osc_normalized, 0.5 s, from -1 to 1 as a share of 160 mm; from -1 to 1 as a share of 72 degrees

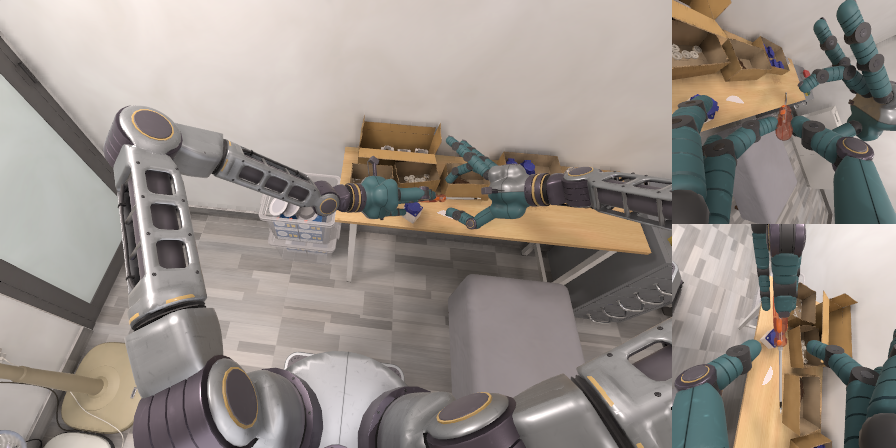R 712 -283 285, 35 64 -69, 84 12 54, 75, tips 0 -53 232, 37 164 207, 0 50 234, -37 160 210. L 702 -189 274, 37 -86 -36, -34 -49 81, 19, tips 0 26 231, 37 -124 233, 0 -21 233, -37 -124 232. Camera 45 6 1167, 51 6 -86, 12 -99 0

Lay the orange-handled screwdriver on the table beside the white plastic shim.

[0.006, 0.063, -0.050, 0.000, 0.000, 0.000, 0.39, 0.000, 0.053, -0.097, 0.000, 0.000, 0.000, 0.000, -0.053, -0.093, 0.000, -0.006, 0.006, 0.000, 0.000, 0.000, 0.000, 0.000, 0.000, 0.96, 0.000, 0.000, 0.000, 0.000, 0.000, 0.000, 0.000, 0.000, 0.000, 0.000, 0.000, 0.000]
